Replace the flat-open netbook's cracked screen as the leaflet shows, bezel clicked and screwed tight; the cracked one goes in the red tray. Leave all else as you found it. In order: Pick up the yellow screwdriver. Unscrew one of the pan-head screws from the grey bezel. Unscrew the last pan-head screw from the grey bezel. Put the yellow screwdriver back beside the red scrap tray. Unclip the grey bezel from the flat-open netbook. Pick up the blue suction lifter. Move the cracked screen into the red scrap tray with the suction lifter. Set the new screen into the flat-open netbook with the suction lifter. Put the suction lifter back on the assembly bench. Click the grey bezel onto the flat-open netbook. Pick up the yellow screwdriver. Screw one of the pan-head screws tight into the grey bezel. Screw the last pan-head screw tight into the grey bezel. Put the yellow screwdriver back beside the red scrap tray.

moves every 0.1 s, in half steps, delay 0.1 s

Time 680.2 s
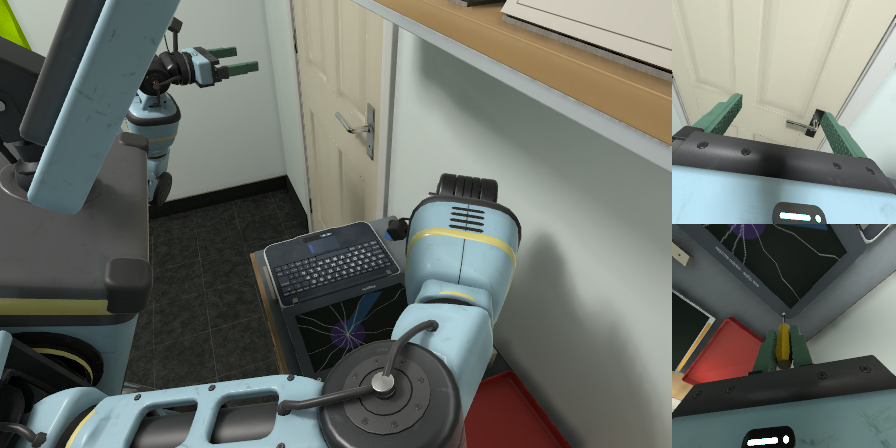C540 R538635353500600500510500599019e509575280 L444575493582506557557503418110e373645465

R500500500500394500500
R498494499500440500500
R498488499500492500500
R499488502500550500500
R501494503499594502500e498486506
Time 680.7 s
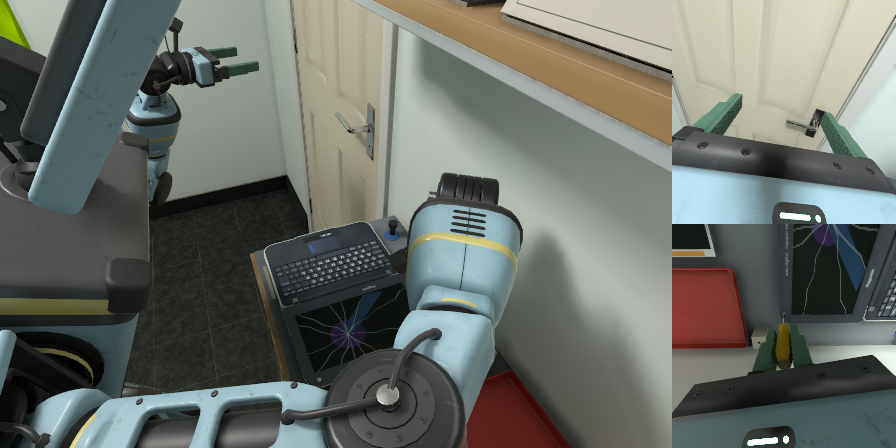C540 R538633353500600500446500584019e509576280 L444575493582506557557503418110e373645465

R501498503501610503500
R501500503502612501500
R500500500499614502500e495484502
R500500500499612502500
R502500501501614503500
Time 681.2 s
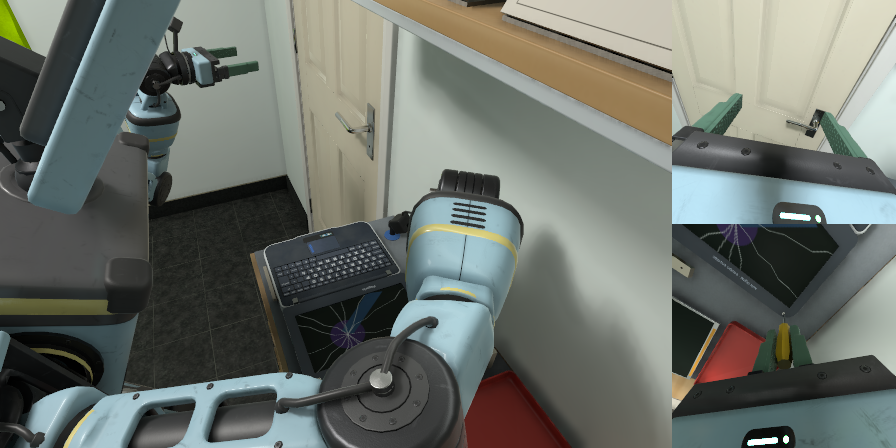C540 R538633353500600500530500595019e509573281 L444575493582506557557503418110e373645465

R502500501501614503500
R502498501500612500500
R502500501500612500500e497484508
R503500499499612502500
R503498499501614503500
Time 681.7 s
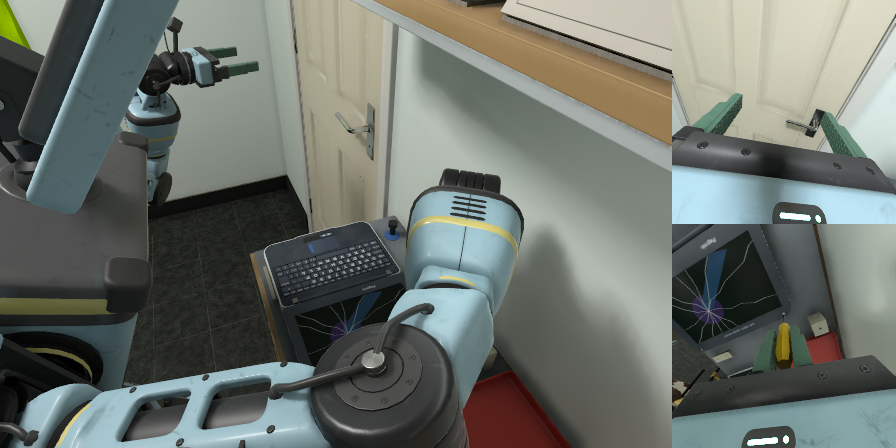C540 R538633353500600500600500508019e508570281 L444575493582506557557503418110e373645465

R501500498501614503500
R499500497499614502500e495484502
R501500498499614502500
R500500500499612502500e493478508
R498500499499612502500
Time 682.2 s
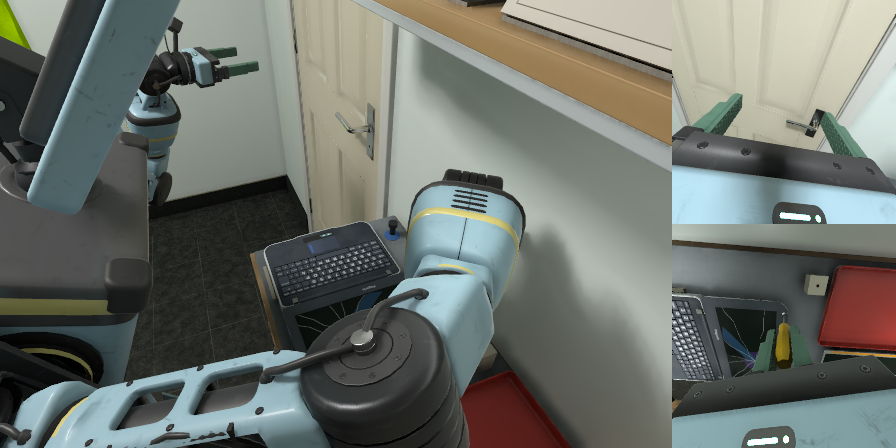C540 R539633353500600500562500421019e507566282 L444575493582506557557503418110e373645465

R498500499499612502500
R499502497499612502500
R500502500501614503500
R498504499499614502500e491480507
R498502499499604502500
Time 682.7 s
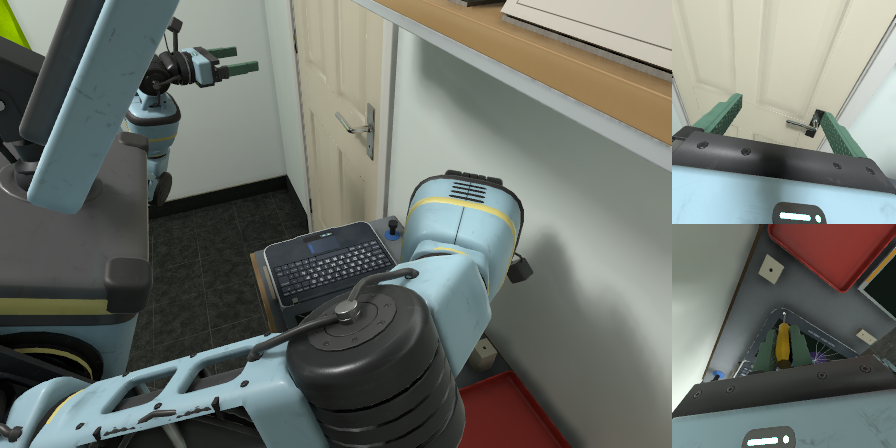C540 R539633352500600500450500413019e505562284 L444575493582506557557503418110e373645465

R498500499500564500500
R500500500500522500500
hold
hold
R500504500500500500500
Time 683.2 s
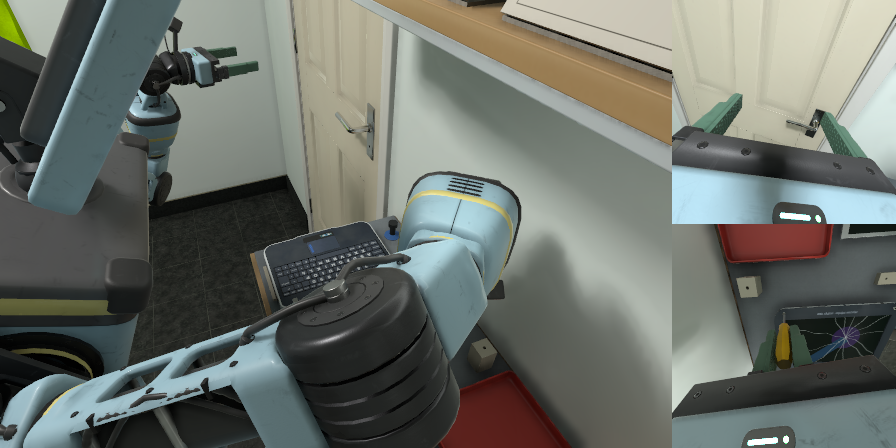C540 R538634352500600500415500448019e504559285 L444575493582506557557503418110e373645465

R500508500
hold
R500502500
hold
hold
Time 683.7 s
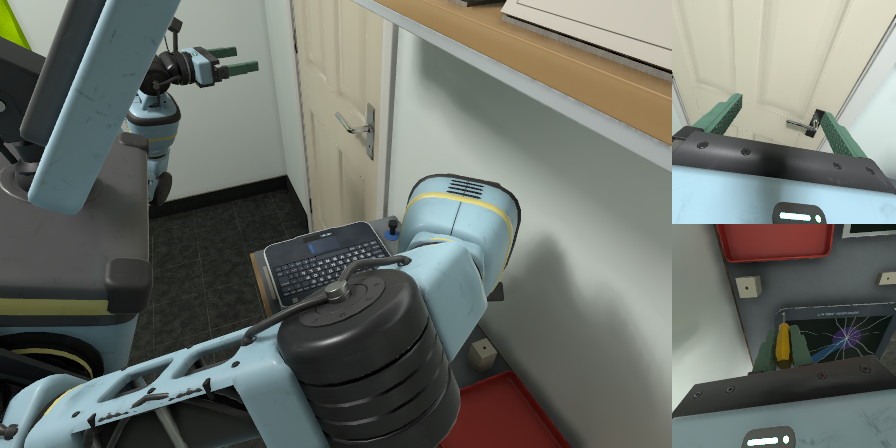C540 R538635352500600500414500448019e504559285 L444575493582506557557503418110e373645465

hold
R500502500500452500500
R500502500501404498500
R502502501501388498500e507518492
R502502501501384498500
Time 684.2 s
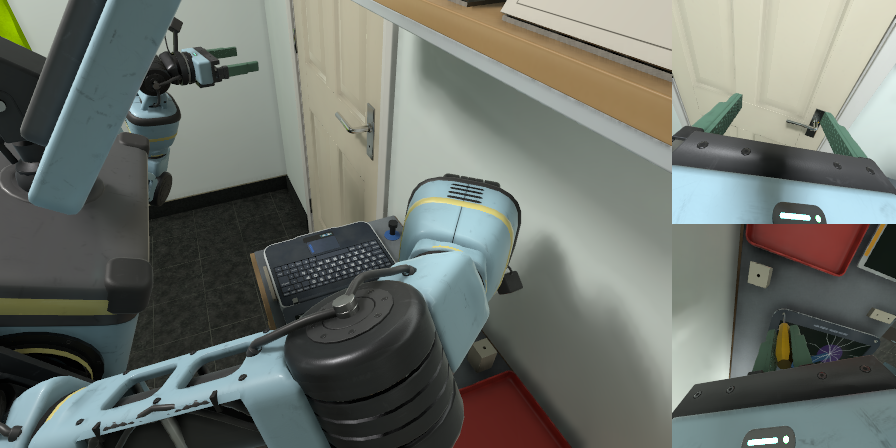C540 R538635352500600500447500415019e505561284 L444575493582506557557503418110e373645465

R502502501501384498500
R502502501501384498500
R502502501501386498500e506514500
R502502501501386498500
R502502501501386498500
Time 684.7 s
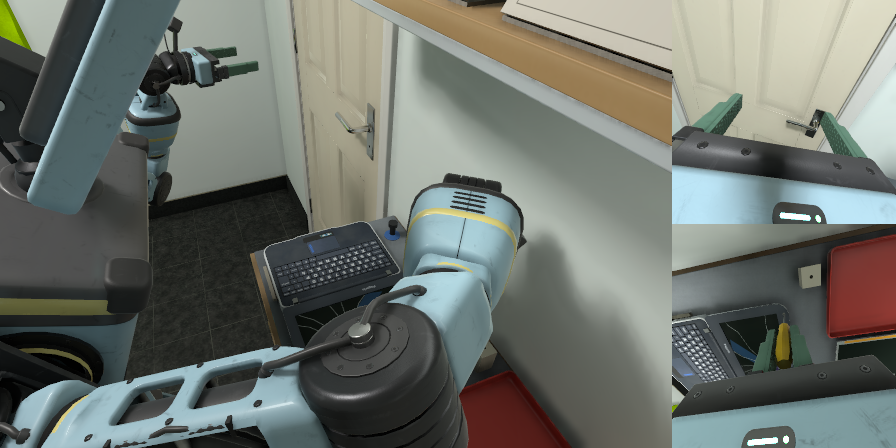C540 R538634353500600500550500414019e507566283 L444575493582506557557503418110e373645465

R501502503501384498500
R501502503501386498500
R501502503501386498500e503510499
R499502502501386496500
R499502502501386496500
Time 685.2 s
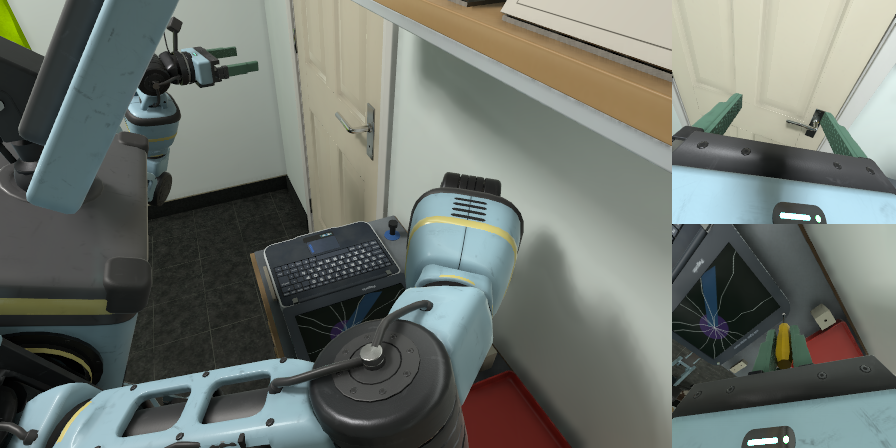C540 R538634353499600499600501505019e508570282 L444575493582506557557503418110e373645465

R500502500503386499500
R500502500502386501500e502512494
R499502502501386498500
R499502502501384498500
R500502500501386498500
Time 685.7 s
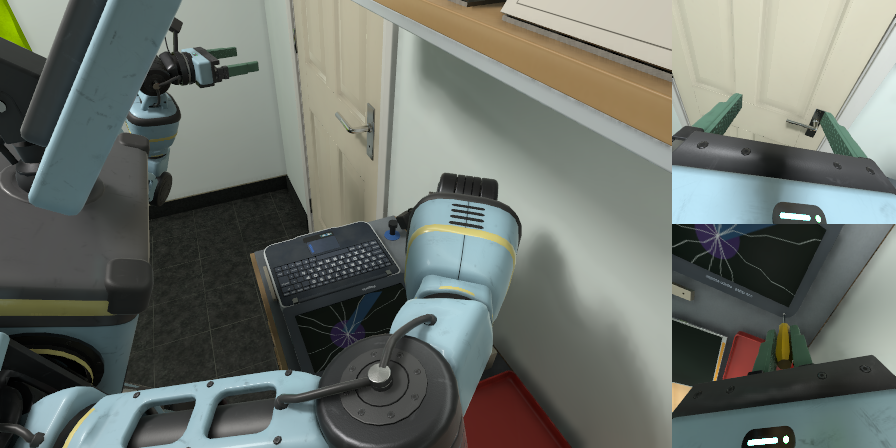C540 R538634353500600499542501591019e509573281 L444575493582506557557503418110e373645465

R498502499503386499500e502508494
R498502499500386500500
R500500500500394500500
R500494500500440500500
R498488499502494501500
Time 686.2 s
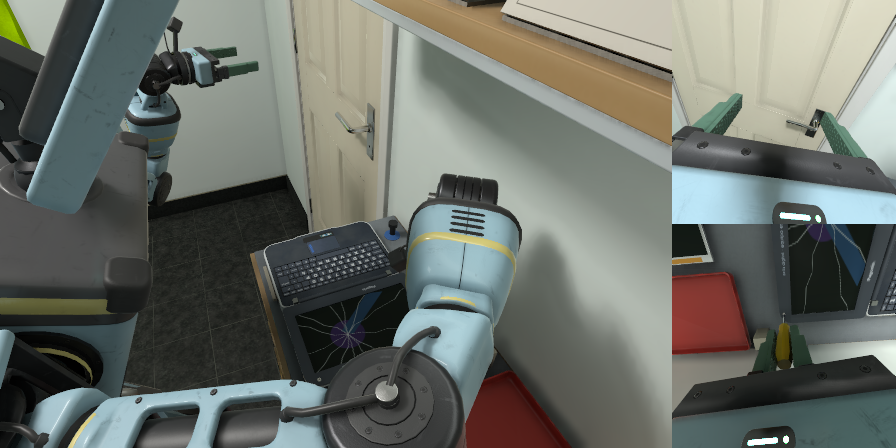C540 R538634353500600500445500584019e509576280 L444575493582506557557503418110e373645465

R497488501502550501500
R499494502499592502500e499484504
R501498503499610502500
R502500501499612502500
R502500501501614503500
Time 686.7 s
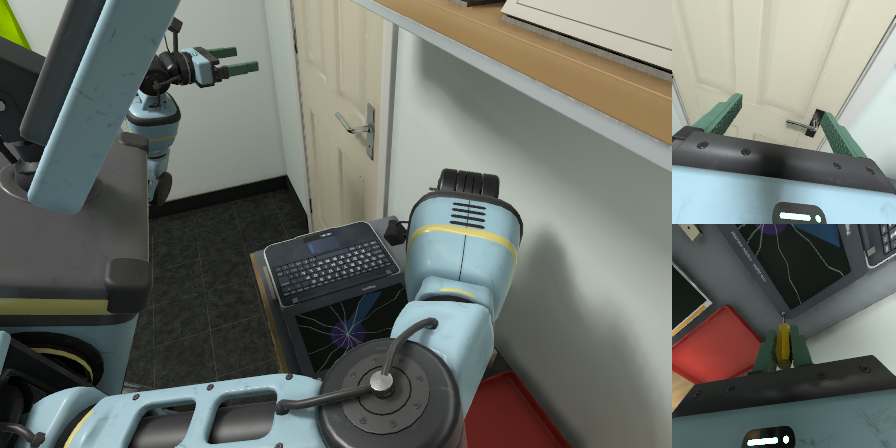C540 R538633353500600500498500600019e509574280 L444575493582506557557503418110e373645465

R502500501501612503500e497486503
R502500501499614502500
R502498501500614500500
R502500501500614500500
R503500499499612502500e495482507
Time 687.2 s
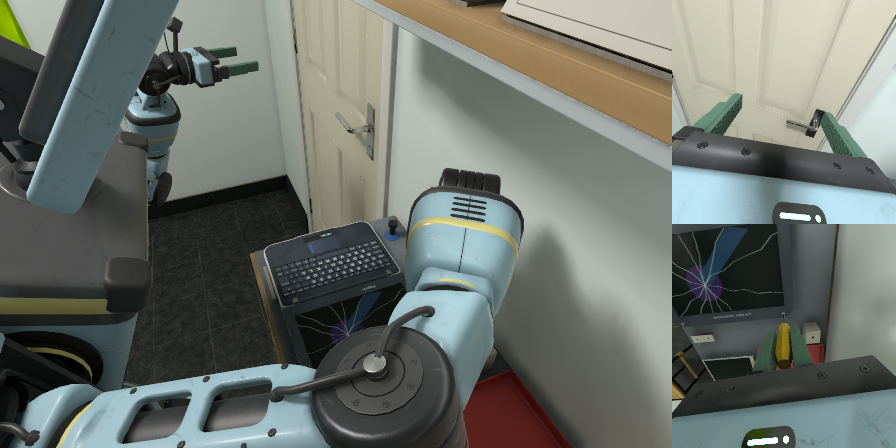C540 R538633353500600500588500548019e508571281 L444575493582506557557503418110e373645465

R503500499501614503500
R502498501501614503500
R501500498499612502500
R501500498499612502500
R500500500499614502500e493480506
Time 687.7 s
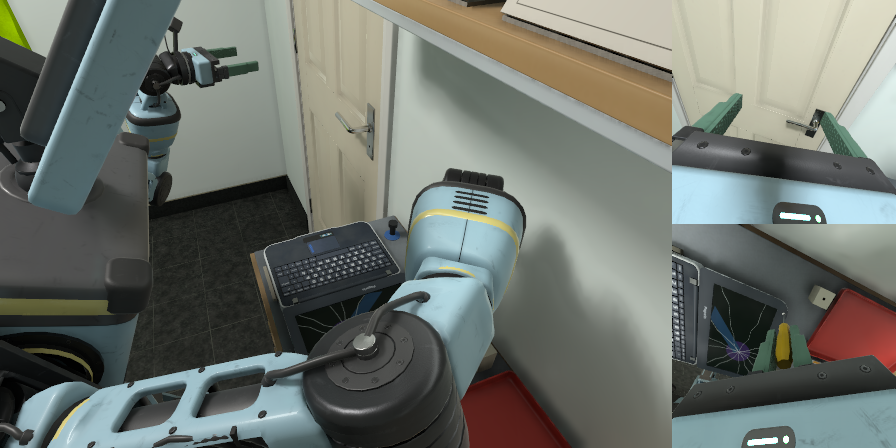C540 R539633353500600500577500437019e507568282 L444575493582506557557503418110e373645465

R498500499499612502500
R499500497499612502500
R499502497499614502500
R501502498499614502500
R498502499499612502500e491478507
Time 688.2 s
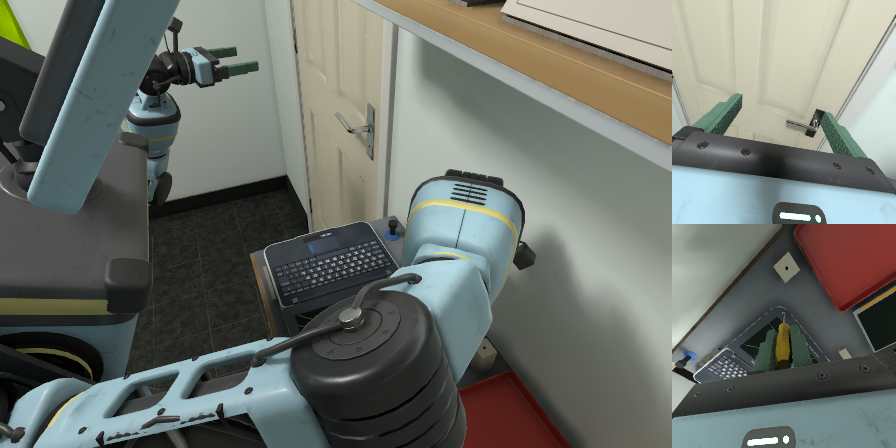C540 R539633352500600500480500402019e506563283 L444575493582506557557503418110e373645465

R498504499499612502500
R497502501500606500500
R498502499500566500500
hold
R500500500
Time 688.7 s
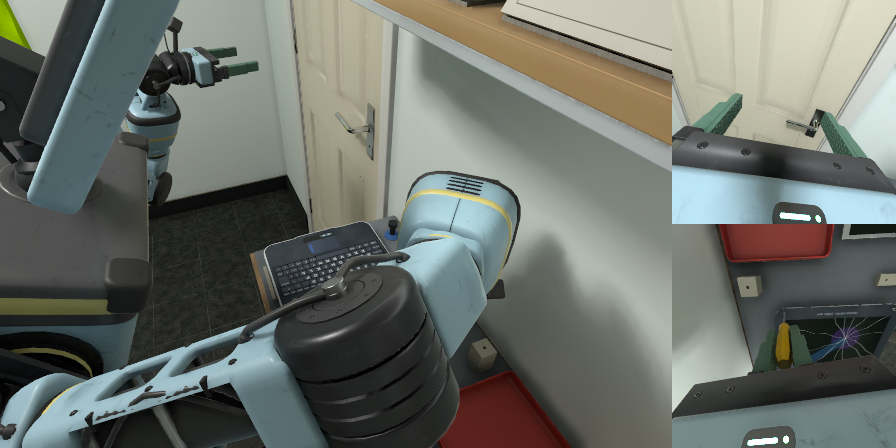C540 R538634352500600500414500448019e504558285 L444575493582506557557503418110e373645465

hold
R500500500500500500500
R500504500
R500508500
hold
R500502500
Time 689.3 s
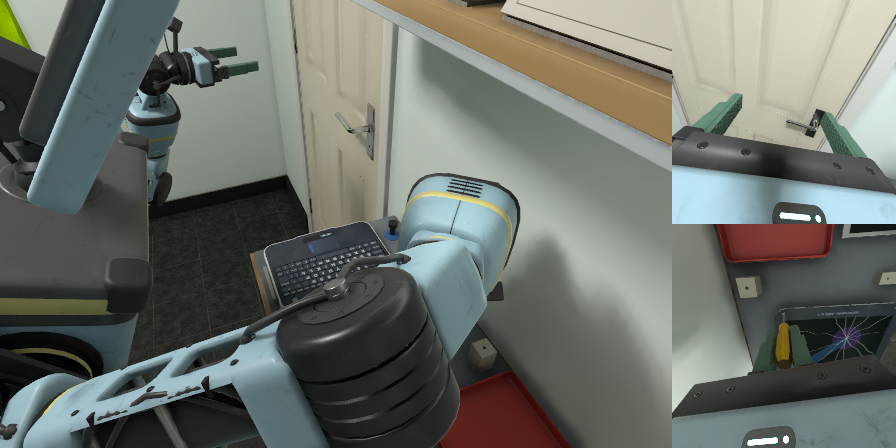C540 R538634352500600500414500448019e504559285 L444575493582506557557503418110e373645465

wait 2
R500502500500454500500
R502502501500406500500
R502502501500390500500e507520492
R502502501501388498500
R502502501501388498500
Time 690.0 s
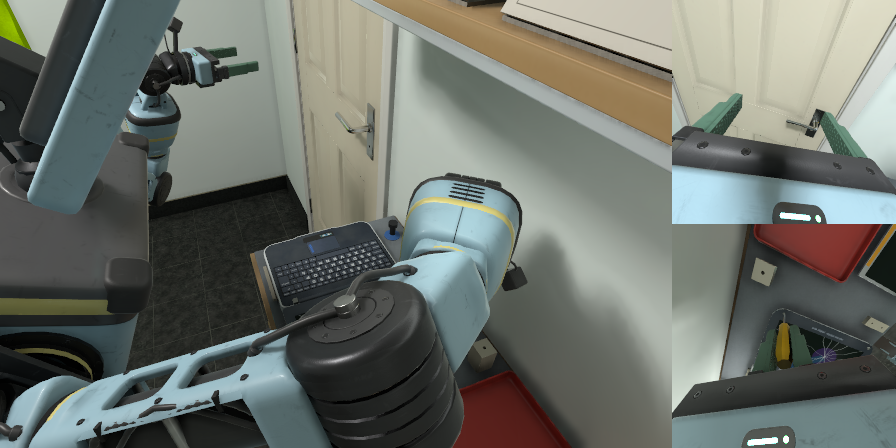C540 R539634353500600500455499411019e505562284 L444575493582506557557503418110e373645465

R502502501501388498500e505514493
R502502501501388498500
R502502501501388498500
R502502501501388498500
R502502501501388498500
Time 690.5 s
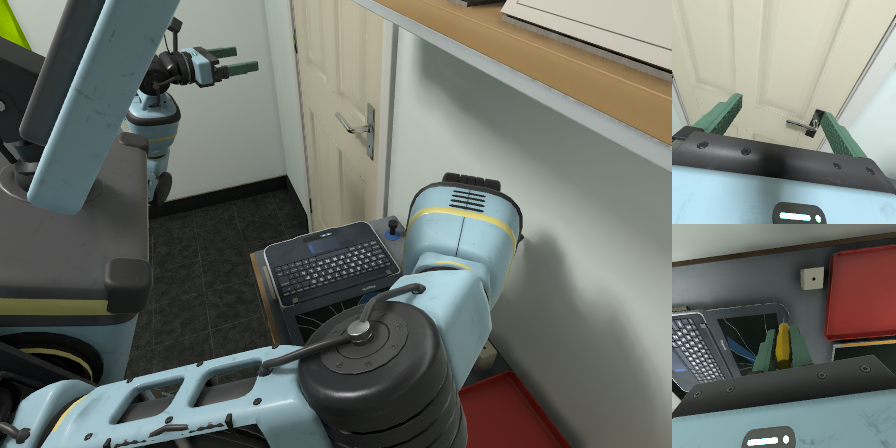C540 R538634353500600499547500412019e507567283 L444575493582506557557503418110e373645465

R502502501501388498500e504512500
R501502503501390498500
R501502503501388498500
R499502502503390499500
R500502500503388499500e503512492
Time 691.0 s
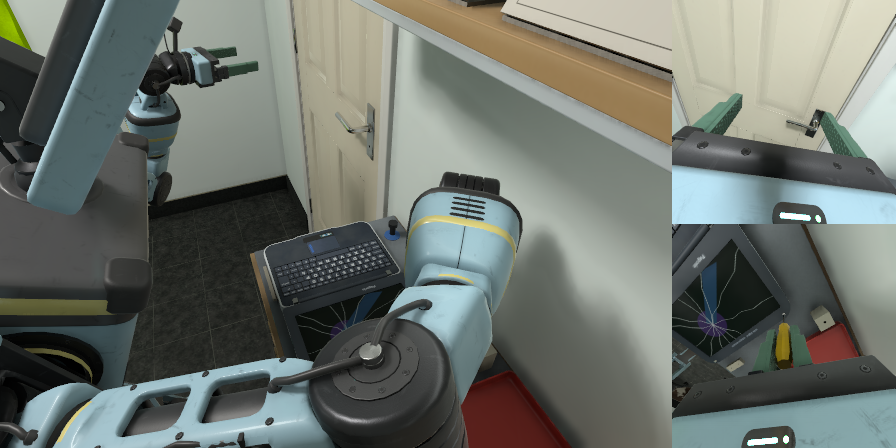C540 R538634353500600499600500499019e508571282 L444575493582506557557503418110e373645465

R499502502503388499500
R499502502501388498500
R500502500501396498500
R500502500503436499500e502504494
R500502500502478501500
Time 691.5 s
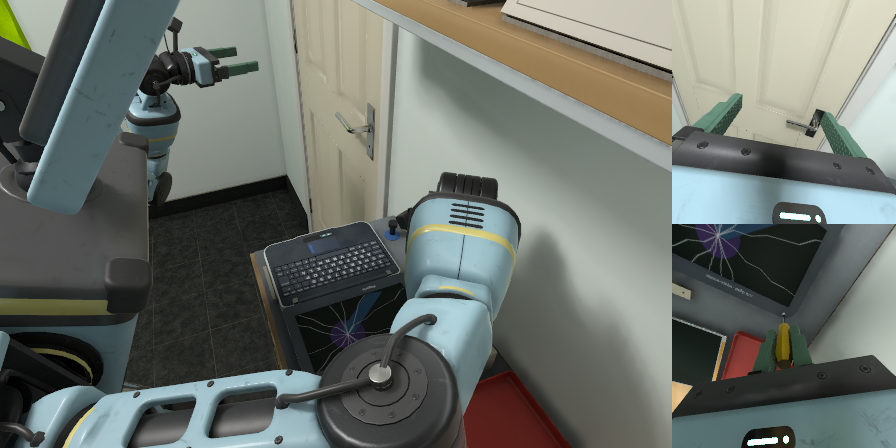C540 R538634353500600499542501591019e509574281 L444575493582506557557503418110e373645465

hold
hold
R499492502500506500500
R503480499
R522462491502480501500
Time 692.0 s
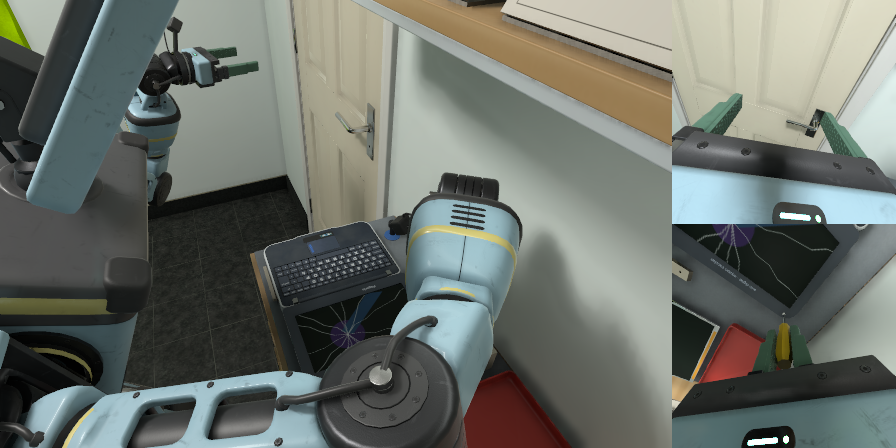C540 R538634353500600500533500594019e509574281 L444575493582506557557503418110e373645465

R544454480501450498500
R559468473501438498500
R564488470499438497500
R554502475499436497500
R539504482499440497500
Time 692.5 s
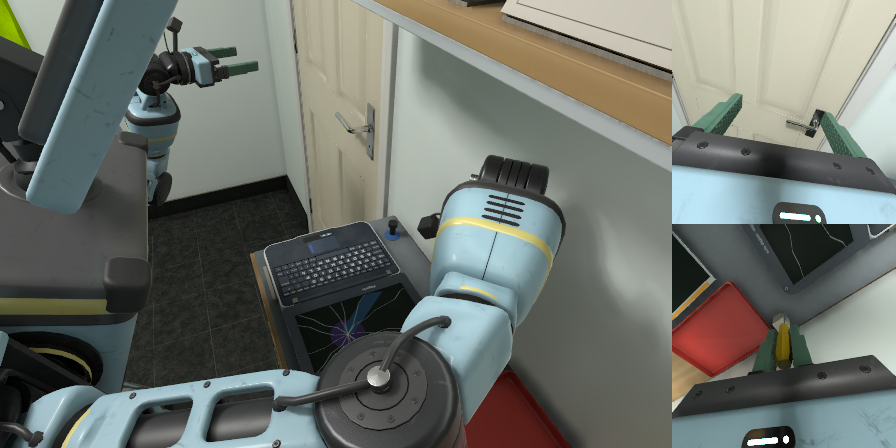C540 R550626348500600500494500600019e509573281 L444575493582506557557503418110e373645465

R521504491500462500500
R508502496500486500500
hold
hold
hold
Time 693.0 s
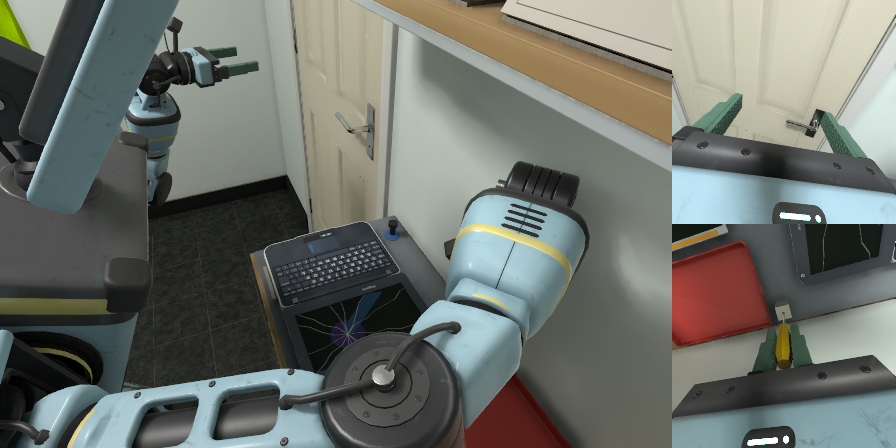C540 R555627345500600500465500594019e509575283 L444575493582506557557503418110e373645465

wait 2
R501512498501500498500
R501524498
R503526499
R503520499e499500497
R500512500e500498500
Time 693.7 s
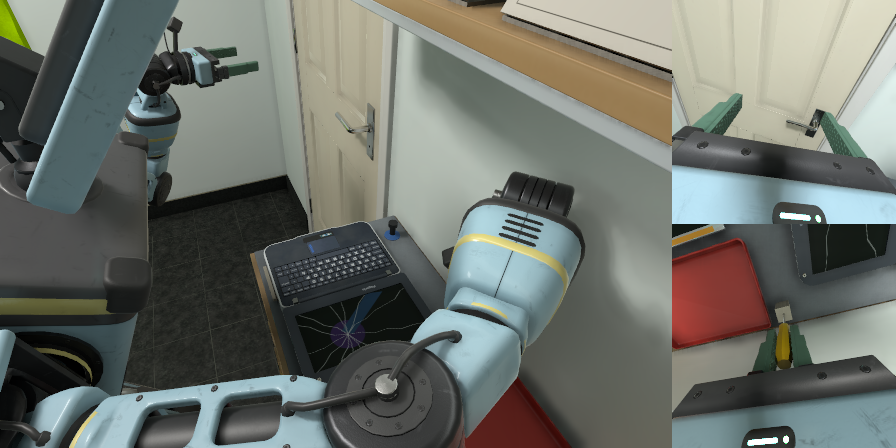C540 R556630345501600501465500594019e509577282 L444575493582506557557503418110e373645465

hold
hold
hold
hold
hold
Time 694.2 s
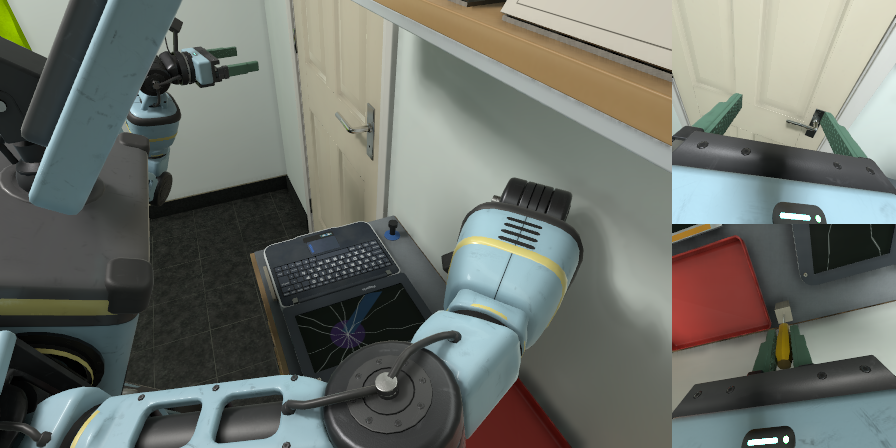C540 R556632345501600501465500594019e509577281 L444575493582506557557503418110e373645465

R500520500
R500540500
R500550500
R500544500
R500526500
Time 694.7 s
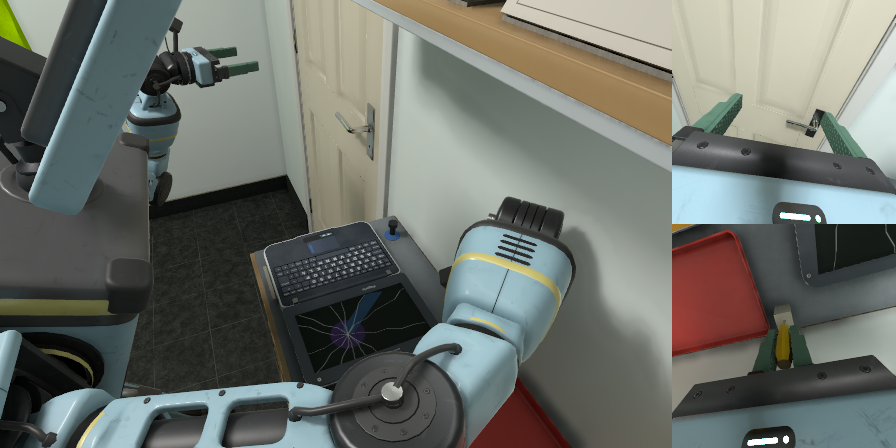C540 R556640345501600501465500594019e510580281 L444575493582506557557503418110e373645465

hold
hold
R500500500500500500521
hold
hold
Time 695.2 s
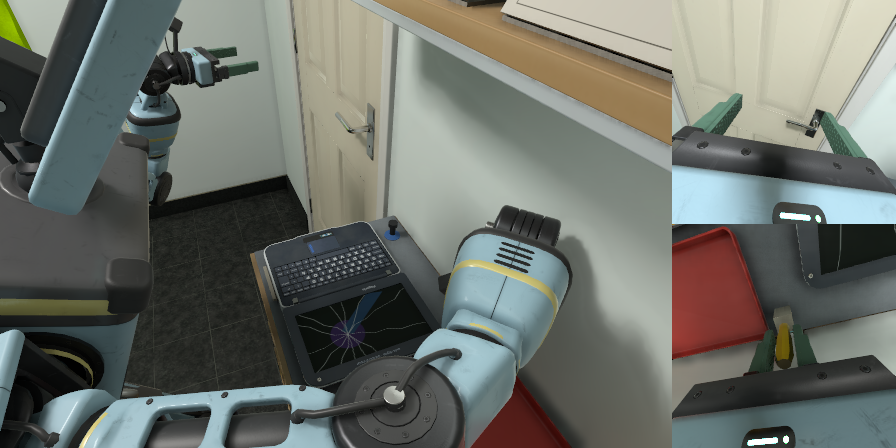C540 R556642345501600501465500594033e510582281 L444575493582506557557503418110e373645465

hold
R498494499
R496458499
R492420497500502500500
R483420500500514504500
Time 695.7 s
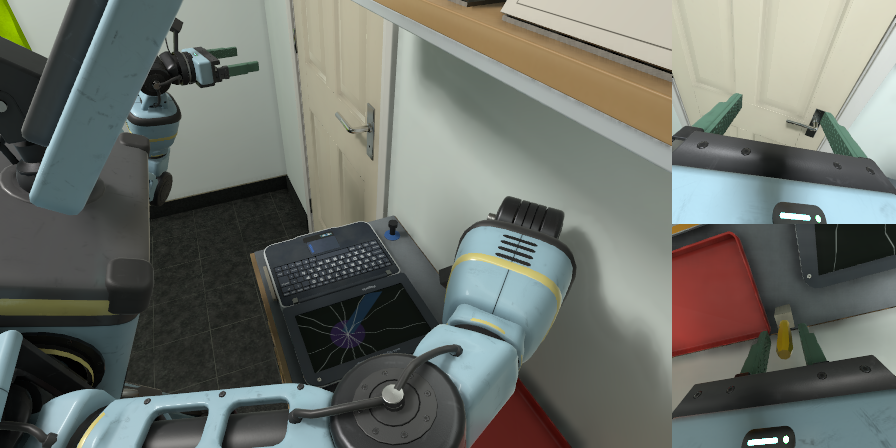C540 R556639345501600501465500594040e510580281 L444575493582506557557503418110e373645465

R473442503499528508500
R462472510501544515500
R452496514501560522500e501494498
R450508514500568523500e502498494
R447508517502568524460e501502485
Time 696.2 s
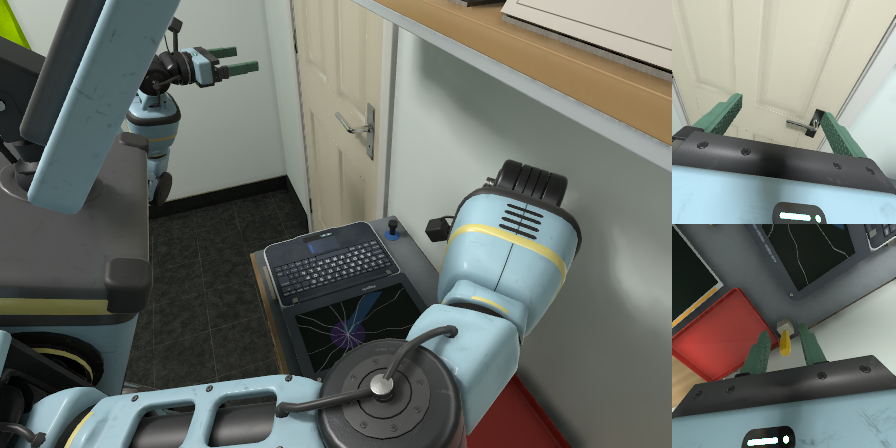C540 R547626347491600502498498600040e509574280 L444575493582506557557503418110e373645465

R444512520507566526500
R443514522516562525500
R440516523521560523500
R438516524523560524500
R440516525526560522500
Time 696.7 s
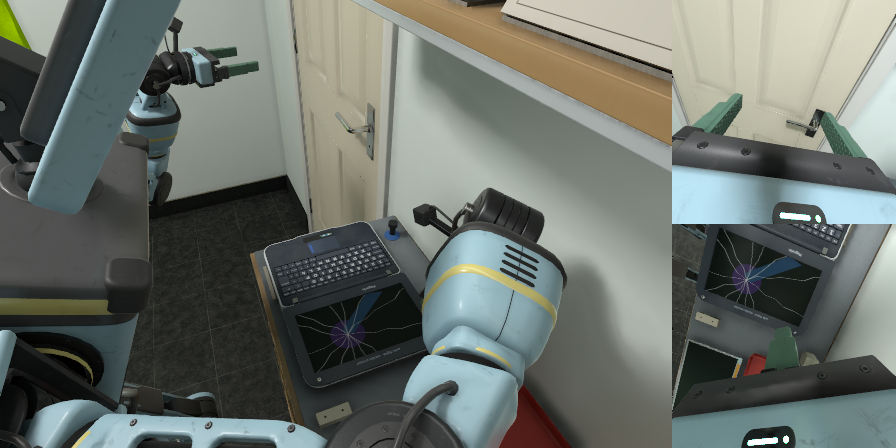C540 R530630353475593526562495579000e508578270 L444575493582506557557503418110e373645465

R442518525526560522500e485522431
R442520524526560522500e482518434
R447522523524556522500e482518444
R460534517520542516500e487520461
R475550510511524510500e494524481
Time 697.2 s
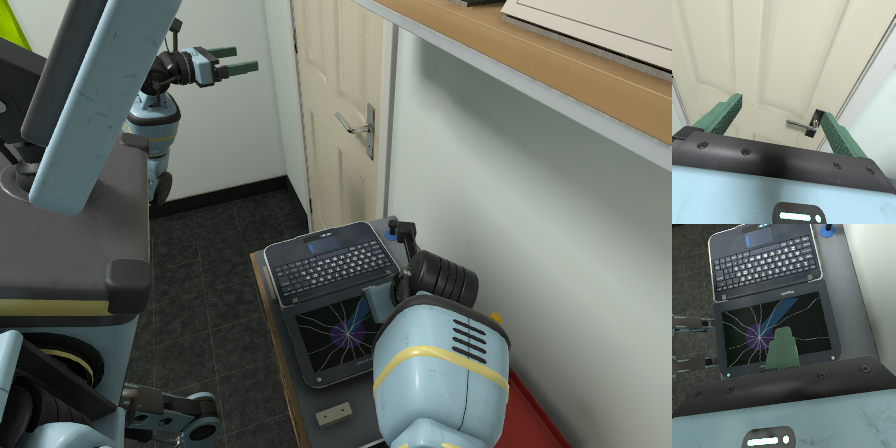C540 R514636359481579558594498534000e505583253 L444575493582506557557503418110e373645465

R490566505505512504500e501528498
R497568501502504501500e503528503
R500542500
R500514500
hold
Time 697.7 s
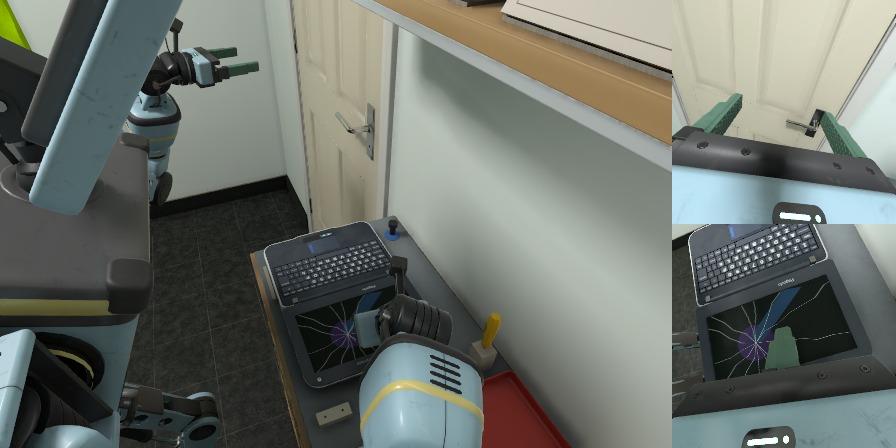C540 R512650360483577562597500526000e504590251 L444576493582506557557503418110e373645465

hold
L544518467492516504460
L586534436486534508460
L599538423484540509460
L598536419484540509460
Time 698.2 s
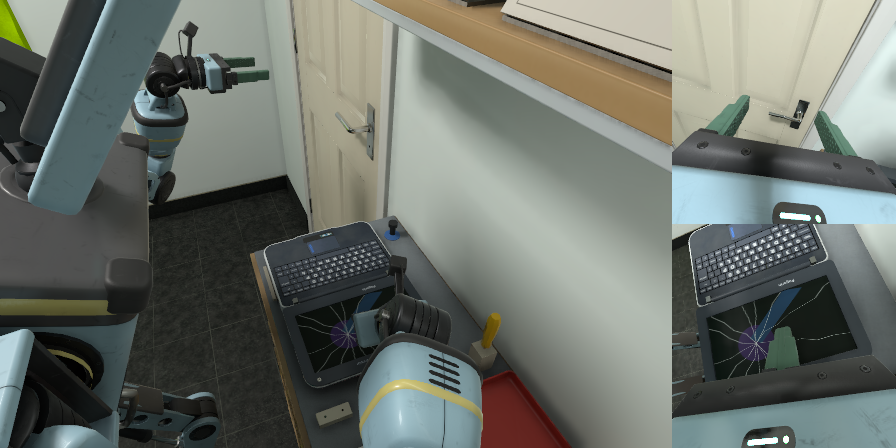C540 R512649360483577562597500526000e504590251 L456580484589513543543499410085e375644466

L593534415484540509460
L585530408486540508468
L576524398490540509500
L570520391494540511500
L565518387496540511500e564482505
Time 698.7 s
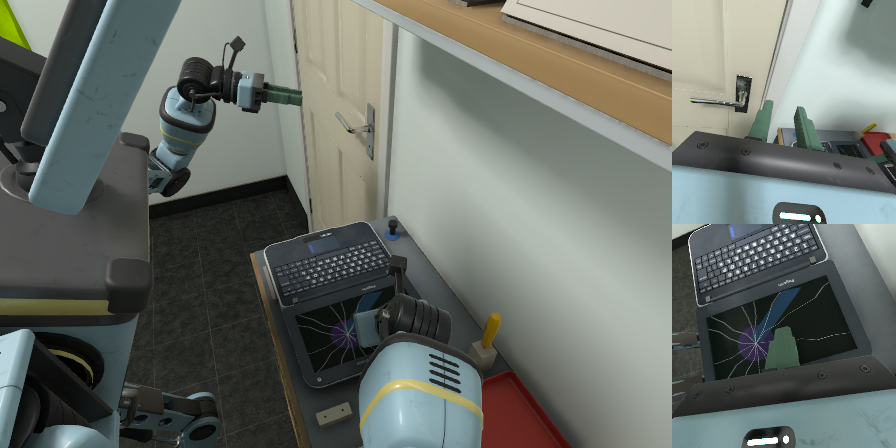C540 R512649360483577562597500526000e504590251 L480589460597525506509490401031e384640470

L561516386496540511500e576488496
L552516381498540512500
L541518377500540513500
L530516377503540514500
R500500500 L523516374505540515500
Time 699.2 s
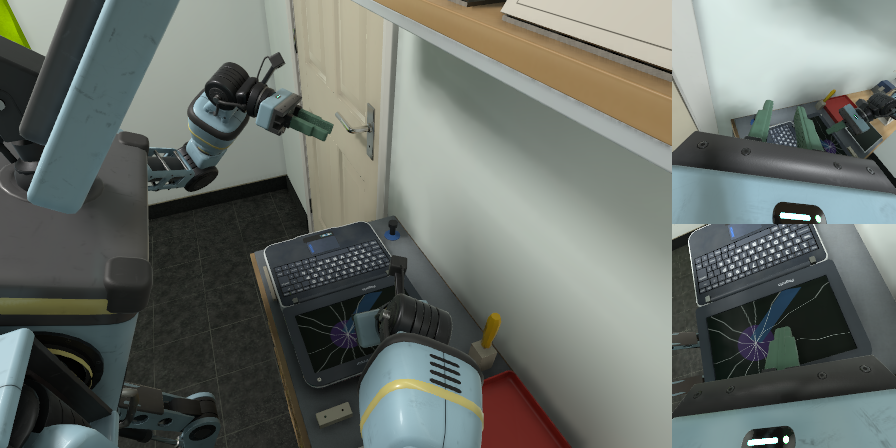C540 R512650360483577562597500526000e504589251 L495594428589536471474487404031e404636469

L518518375507538515500
L513522373507540515500
L501528377513538516500
L488532381519538518500e577484454
L481536382521538518500
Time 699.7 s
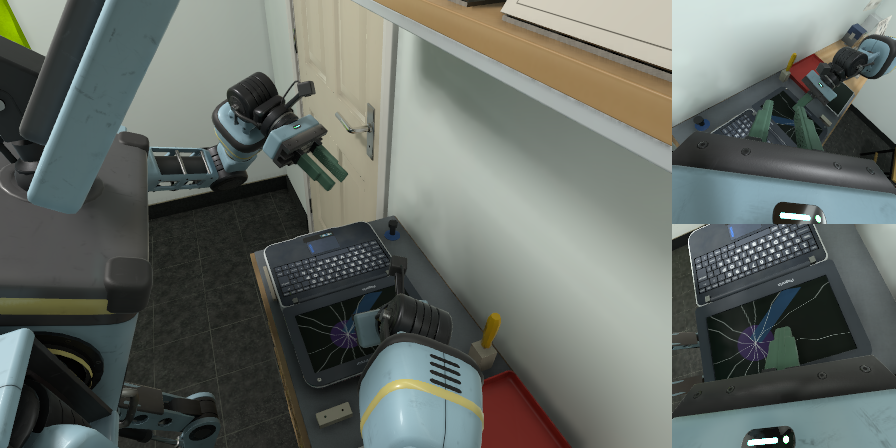C540 R512650360483577562597500526000e504589251 L498600397569550448446488416031e426631461

L478540387521536518500
L473548400525534520500
L467556415529530519500
L462562429532528518500
L461564439534526519500
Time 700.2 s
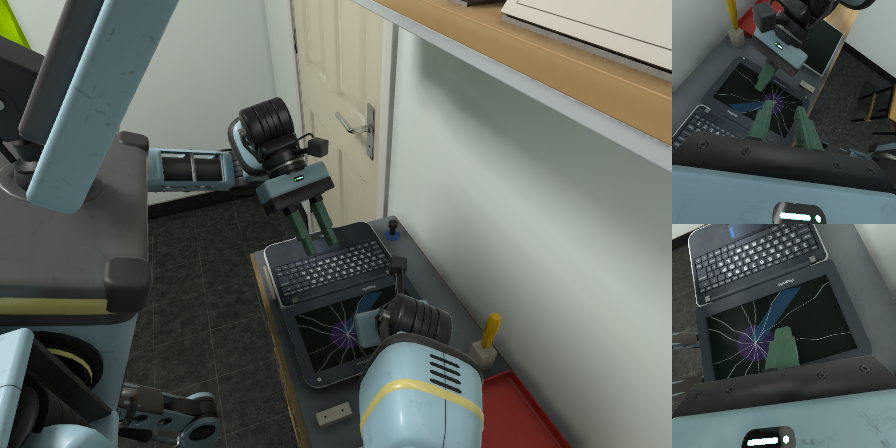C540 R512650360483577562597500526000e504589251 L491614366537576446422493438031e444626447

L462566452535524519500e538466465
L465568468538520518500e534446483
L466570489541516517500e529438490
L467570503542514518500e526438488
L473568505541512515500e525440479
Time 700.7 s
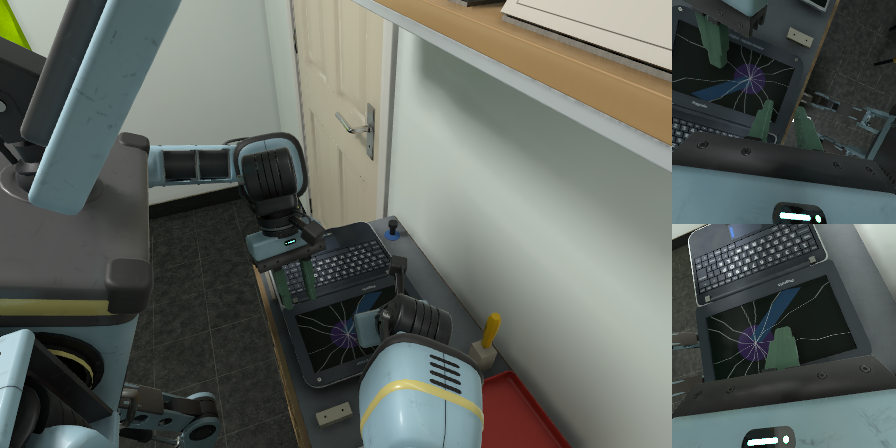C540 R512650360483577562597500526000e504590251 L481633357513595473412498452031e454615439

L478564501538514514500e525454467
L487560489530516511500e524464458
L494552481521516508500e520478456
L499530485509510503500e512492473
hold
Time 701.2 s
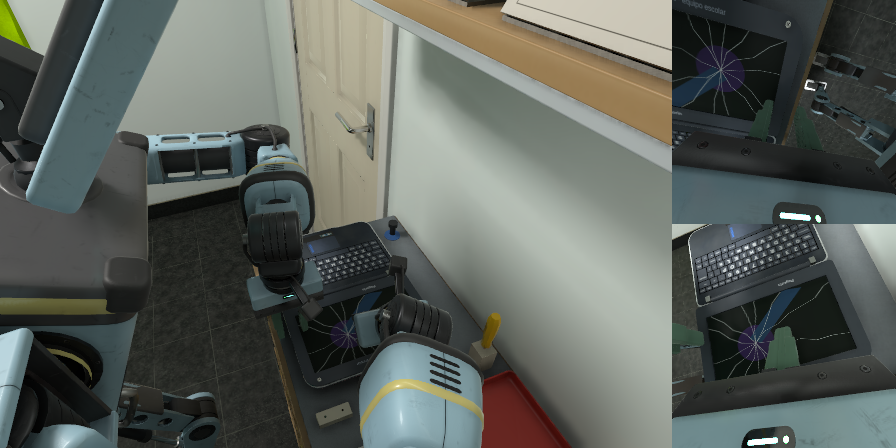C540 R512649360483577562597500526000e504589251 L477648355501600499407500464031e461603430

L500500500500500500500
hold
hold
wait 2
R500512500 L507508492
R500524500 L514518484500498500500
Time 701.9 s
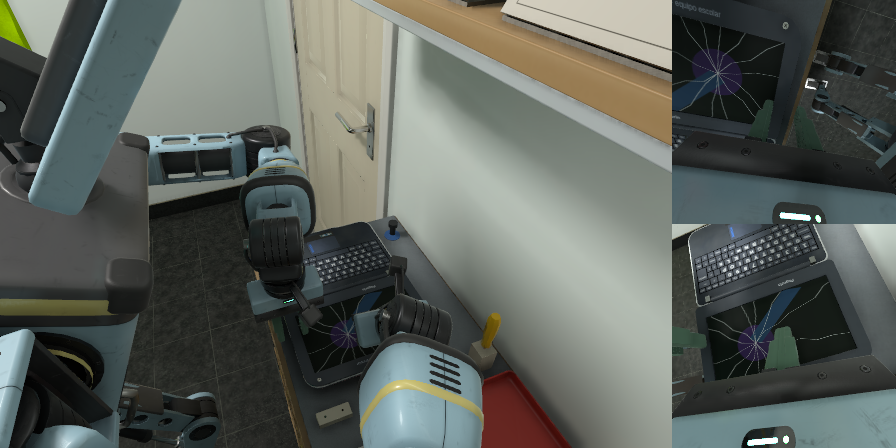C540 R512650360483577562597500526000e504590251 L477650354500600500406500465031e462603428

R500526500 L512520485
R500520500 L507518492500498500500
R500512500 L503516497
L500514500
L500508500
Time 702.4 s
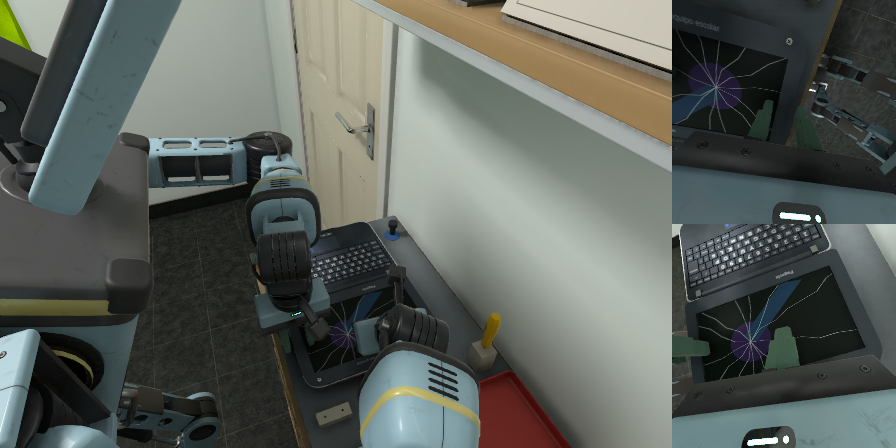C540 R512654360483576562596500526000e505592252 L480654351500600500407500464031e462605425

hold
hold
R500506500 L500502500
R501510498 L500500500499500502469
hold
hold
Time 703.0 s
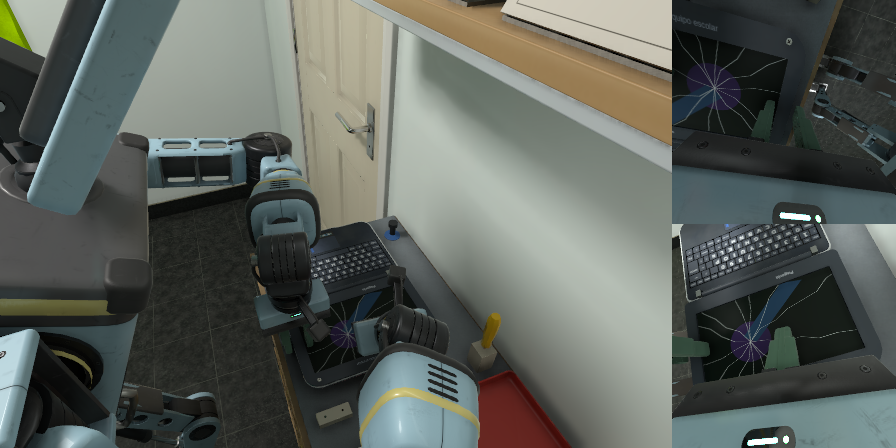C540 R512654360483576563596500526000e505592252 L480655351500600500407500463020e462606425

L500500500500500500500
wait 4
L500496500
L500492500
L500488500
L500490500
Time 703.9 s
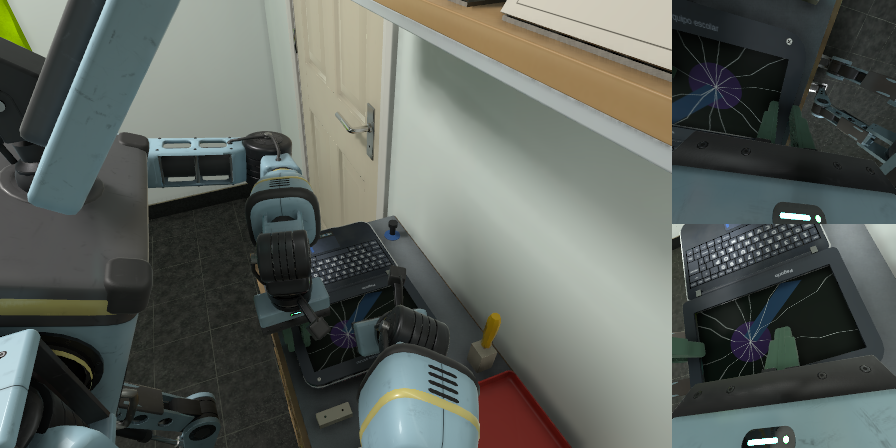C540 R512654360483576563596500526000e505593251 L479654351500600500407500463018e462605426

L502494501
hold
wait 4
L503500499
hold
L502500501
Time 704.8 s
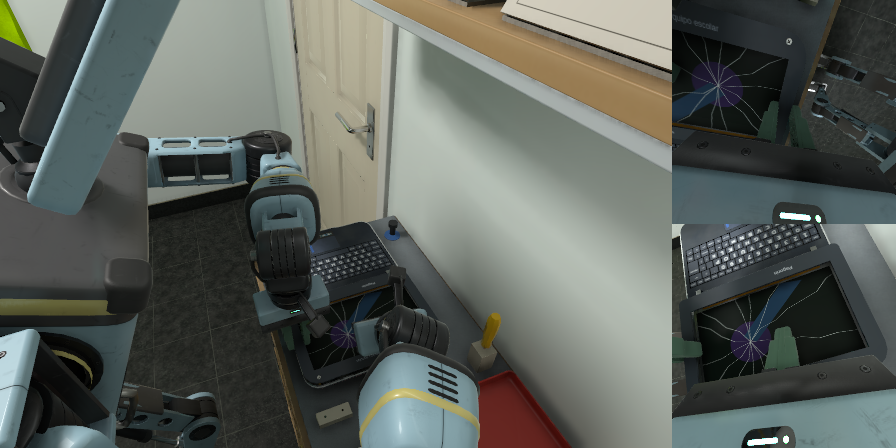C540 R512654360483576563596500526000e505593251 L480653351500600500407500463018e462605425

hold
R500504500 L502498501
R500470500 L500494500
R500430500 L500488500
R499408502e495456492 L499484502
R499414504500502500540e495456496 L496486511
